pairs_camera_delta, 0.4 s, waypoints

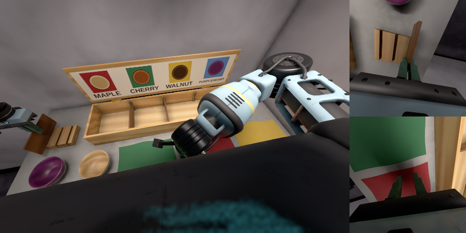R 30 134 462, -4 39 92, -19 -91 38, 30. L -604 64 513, 0 57 82, -98 16 -11, 5. Base. Head -12 55. Camera 552, 0 -57 -82

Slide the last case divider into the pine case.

R: position x=+0 y=+0 z=+0 | L: position x=+9 y=-43 z=-58 rotation rx=+0.0 ry=+0.0 rz=-0.1 grip=-5 | base forward=+0 left=+0 turn_left=+0.0
